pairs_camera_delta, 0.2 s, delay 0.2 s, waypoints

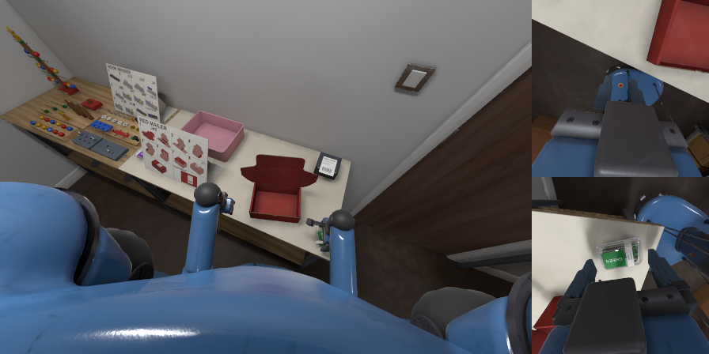R 255 268 784, 0 54 84, -11 84 -54, 94. L -163 137 728, 3 38 93, 99 13 -8, 30. Base. Camera 848, 0 -54 -84

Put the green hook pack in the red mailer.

R: position x=+0 y=+13 z=+20 rotation rx=+0.1 ry=+0.0 rz=-0.1 | L: position x=+0 y=-1 z=+0 rotation rx=-0.1 ry=-0.2 rz=+0.0 | base forward=+0 left=+0 turn_left=+0.0
